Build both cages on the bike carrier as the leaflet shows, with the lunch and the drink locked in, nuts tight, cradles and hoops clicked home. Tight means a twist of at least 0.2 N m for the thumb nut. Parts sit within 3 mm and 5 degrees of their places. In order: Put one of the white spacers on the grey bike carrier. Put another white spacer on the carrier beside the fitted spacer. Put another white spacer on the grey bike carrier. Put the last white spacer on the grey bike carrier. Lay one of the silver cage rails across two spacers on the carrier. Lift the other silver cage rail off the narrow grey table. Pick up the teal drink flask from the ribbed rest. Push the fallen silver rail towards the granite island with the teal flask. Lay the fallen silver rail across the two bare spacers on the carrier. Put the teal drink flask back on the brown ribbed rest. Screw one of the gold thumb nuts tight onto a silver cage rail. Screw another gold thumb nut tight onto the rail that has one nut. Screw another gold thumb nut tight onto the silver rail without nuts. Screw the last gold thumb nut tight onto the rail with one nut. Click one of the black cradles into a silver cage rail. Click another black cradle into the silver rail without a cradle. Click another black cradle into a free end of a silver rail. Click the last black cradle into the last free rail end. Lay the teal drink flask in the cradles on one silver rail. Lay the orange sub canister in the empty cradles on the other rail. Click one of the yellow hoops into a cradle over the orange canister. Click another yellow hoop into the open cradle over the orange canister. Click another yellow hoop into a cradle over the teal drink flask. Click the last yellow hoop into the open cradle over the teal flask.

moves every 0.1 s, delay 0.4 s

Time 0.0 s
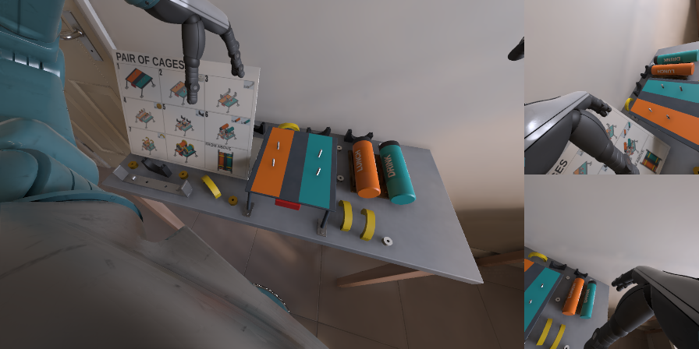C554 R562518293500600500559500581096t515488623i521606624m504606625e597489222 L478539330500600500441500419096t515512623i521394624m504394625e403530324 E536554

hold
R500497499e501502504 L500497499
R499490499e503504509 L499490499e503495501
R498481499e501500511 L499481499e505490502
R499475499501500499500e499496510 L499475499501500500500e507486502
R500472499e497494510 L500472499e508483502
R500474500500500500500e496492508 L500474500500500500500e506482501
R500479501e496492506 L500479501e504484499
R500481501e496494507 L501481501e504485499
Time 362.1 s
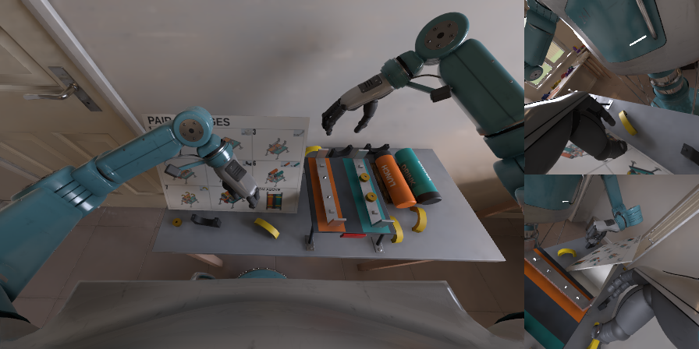C557 R554582340500600499400500498064t515507624i524586625m507586625e609556285 L486605297500600500414500552019t515477624i515429626m507457574e405575285 E500557

hold
hold
E498499
E483489
E457472
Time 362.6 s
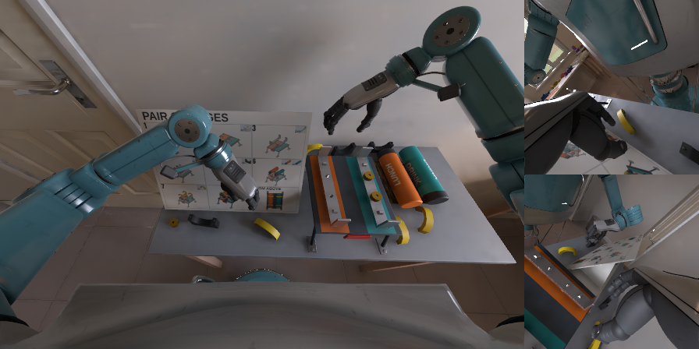C557 R554580339500600500400500499064t515507624i524586625m507586625e608558285 L486604296500600500414500552019t515477624i515429626m507457574e405576285 E500557

E432455
E423449
E438458
hold
hold
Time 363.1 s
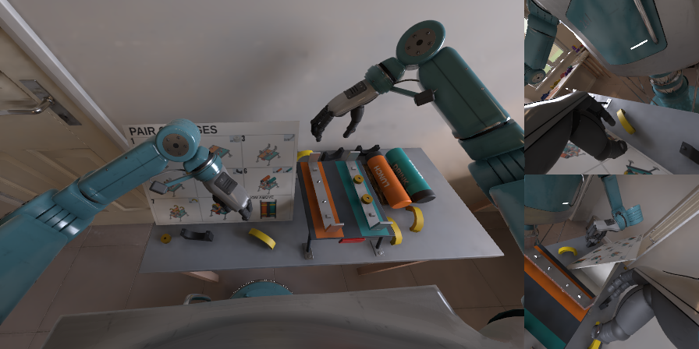C552 R538582344500600500401500484064t515507624i524586625m507586625e599559298 L477605292500600500408500538019t515477624i515429626m507457574e399577269 E492552

hold
hold
hold
hold
hold
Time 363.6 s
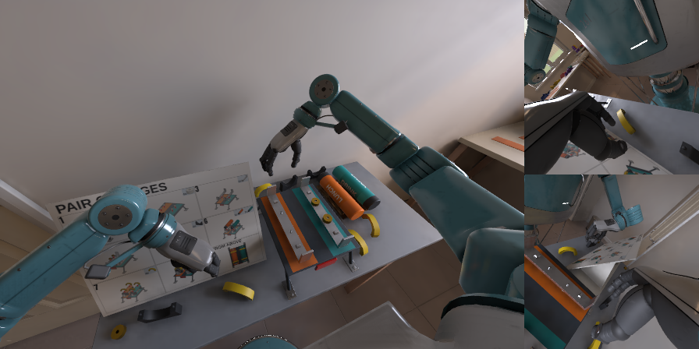C544 R512585348500600500407500463064t515507624i524586625m507586625e583562316 L465608284500600500402500518019t515477624i515429626m507457574e393580244 E479543

L498487501500499500500t500503500i500496500
L496472504500497500500
L492460508501496500500
L487453513501495500500
L481451517501495500500
L478453520501495500500
L474456523501494500500
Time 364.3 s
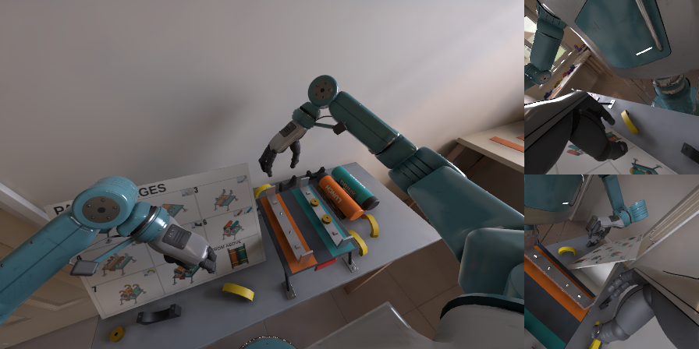C543 R512585348500600500407500463064t515507624i524586625m507586625e582562316 L463598285500600501401500514024t515480624i515426626m507457574e392576247 E479543

L471458525502494500500
L468463526503494500500
L465467527503494500500
L461473529503493500500
L458479530503493500500
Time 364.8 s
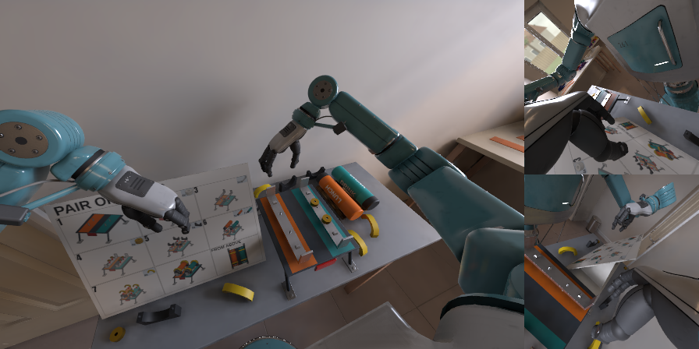C543 R512585348500600500407500463064t515507624i524586625m507586625e582562316 L450573296500600503400500504024t515480624i515425626m507457574e388562252 E479543

L455489530503492501500
L454498529504492501500
L454511527504492501500
L456522524504492501500
L459533520504492502500
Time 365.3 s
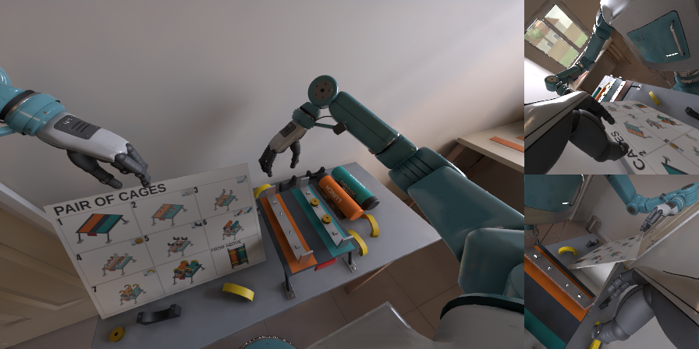C543 R512585348500600500407500463064t515507624i524586625m507586625e582562316 L429560312500600508400500491024t515480624i515425626m507457574e387551254 E479543

L464540517503492502500
L469546513503493501500e495515489
L473549509503493501500
L476551506503493501500
L480553504502493501500
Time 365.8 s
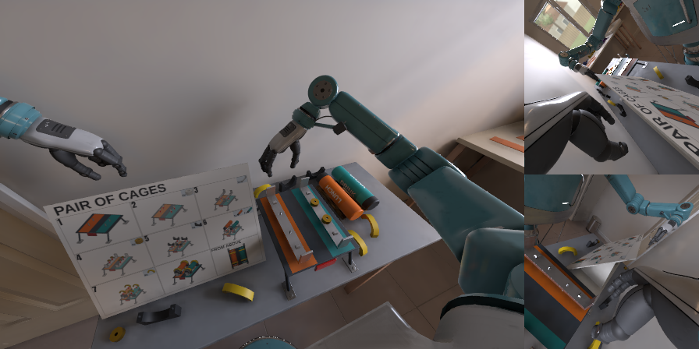C543 R512585348500600500407500463064t515507624i524586625m507586625e583562316 L406573324497599514403500477024t515480624i515425626m507457574e385554251 E479543

L484554503502493501500
L487555501502494501500
L489555500501494501500
L492553500501493501500
L496543500501493501500
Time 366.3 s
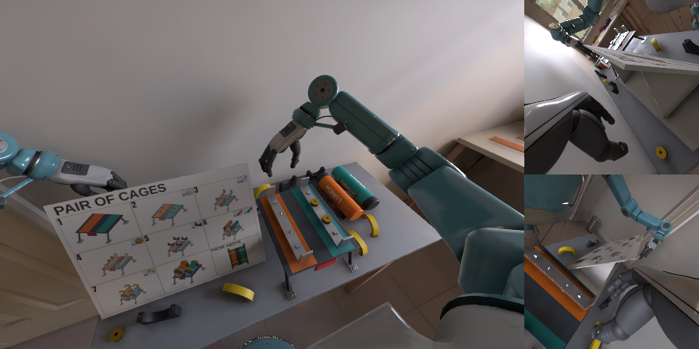C543 R512585348500600500407500463064t515507624i524586625m507586625e583562316 L394600327494598518406500465024t515480624i515425626m507457574e384565245 E479543

L498531499501495500500
L499516499
L500505500
hold
hold
